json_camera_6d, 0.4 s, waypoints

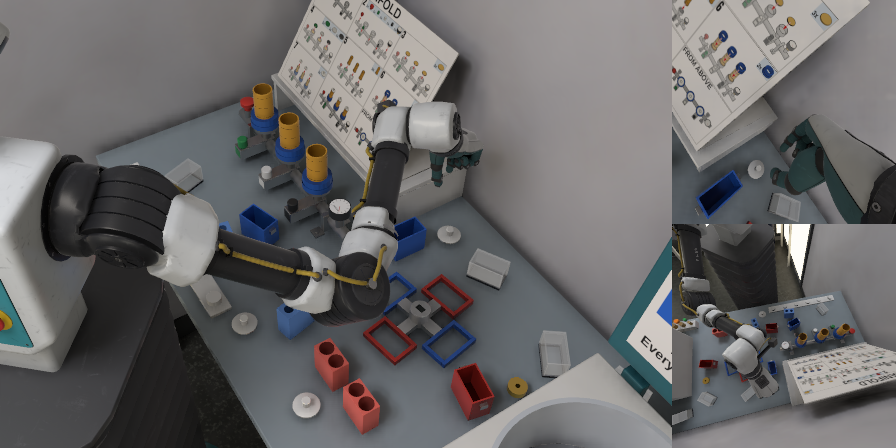R 201 -94 1437, -1 67 74, 56 -61 56, 16, tips 15 24 124, 15 67 125, 6 43 74, -10 40 66, -21 39 60. Base. Camera 1186, 0 -67 -74
{"arm": {"position": [0.201, -0.094, 1.437], "rotation": [-0.828, -0.420, 0.371, 0.560, -0.610, 0.560], "gripper": 0.016, "thumb": [0.015, 0.024, 0.124], "index": [0.015, 0.067, 0.125], "middle": [0.006, 0.043, 0.074], "ring": [-0.010, 0.040, 0.066], "little": [-0.021, 0.039, 0.060]}, "base": [0.000, 0.000, 0.000]}

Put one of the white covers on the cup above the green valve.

{"arm": {"position": [0.225, -0.029, 1.509], "rotation": [-0.864, -0.375, 0.336, 0.503, -0.639, 0.581], "gripper": 0.012, "thumb": [0.015, 0.026, 0.125], "index": [0.016, 0.068, 0.126], "middle": [0.006, 0.044, 0.075], "ring": [-0.010, 0.040, 0.065], "little": [-0.021, 0.039, 0.060]}, "base": [0.000, 0.000, 0.000]}
